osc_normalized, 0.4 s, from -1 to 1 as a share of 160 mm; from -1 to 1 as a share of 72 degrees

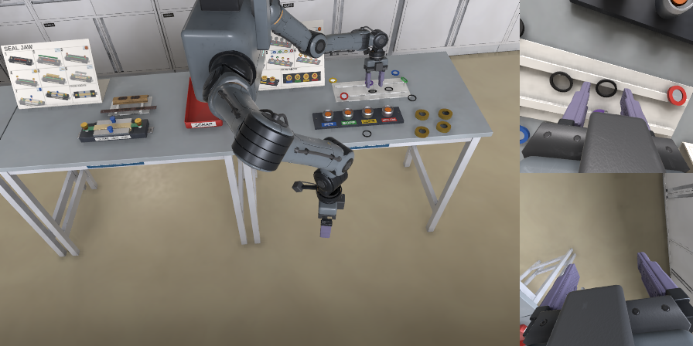R 322 -382 234, 0 0 -100, 0 -100 0, 94. L 526 503 52, 5 -29 -96, -96 -26 3, 50. Base. Camera 283 -1056 1265, -14 62 -77, 99 14 -6

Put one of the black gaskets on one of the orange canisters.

[0.000, 0.000, 0.000, 0.000, 0.000, 0.000, -1.00, -0.015, 0.005, -0.164, -0.069, -0.015, 0.006, -0.06, 0.000, 0.000, 0.000]
